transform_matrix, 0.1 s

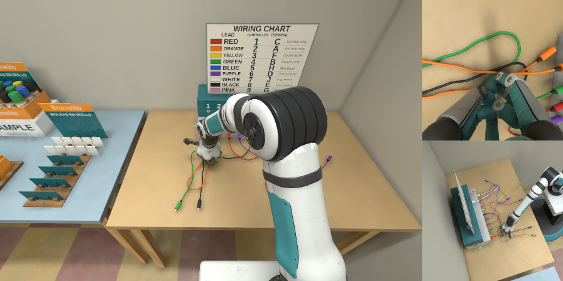R 600 198 854, 21 2 -98, 36 -93 6, 17, tips 0 25 107, 13 -5 148, 8 11 148, 5 -10 125, 23 9 79. Base. Head 0 45. Camera 23 188 1557, 71 0 -71, 0 -100 0
matrix: 0.907 0.364 0.212 0.600 0.368 -0.930 0.019 0.198 0.204 0.061 -0.977 0.854; gripper: 0.017; thumb: 0.000 0.025 0.107; index: 0.013 -0.005 0.148; middle: 0.008 0.011 0.148; ring: 0.005 -0.010 0.125; little: 0.023 0.009 0.079
base: 0.000 0.000 0.000
head: 0.001 0.785

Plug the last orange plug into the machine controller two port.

matrix: 0.908 0.364 0.209 0.599 0.368 -0.930 0.019 0.198 0.201 0.060 -0.978 0.853; gripper: 0.021; thumb: 0.000 0.028 0.100; index: 0.007 -0.002 0.147; middle: 0.005 0.005 0.147; ring: 0.011 -0.016 0.114; little: 0.020 0.007 0.092
